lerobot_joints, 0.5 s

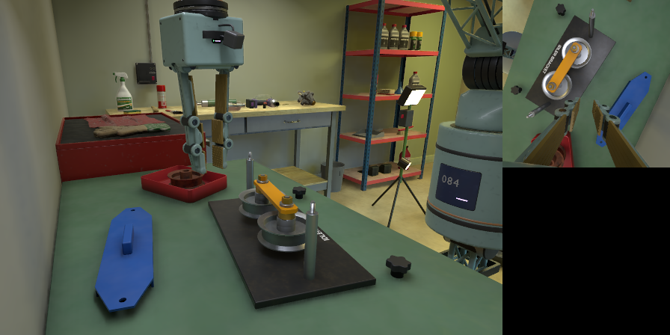R joints 0 45 83 0 53 75, 916 -4 160, -2 0 -100, 97 25 -2, 34. Torso joints 160. Camera 1119 573 314, -43 -86 -28, -89 45 0
{"j1.pos": 0.2, "j2.pos": 45.4, "j3.pos": 82.6, "j4.pos": -0.1, "j5.pos": 53.1, "j6.pos": 75.4, "grip.pos": 19, "t1.pos": 160.2}

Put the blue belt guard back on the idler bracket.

{"j1.pos": 0.3, "j2.pos": 56.6, "j3.pos": 60.9, "j4.pos": -0.1, "j5.pos": 62.5, "j6.pos": 91.6, "grip.pos": 19, "t1.pos": 160.2}
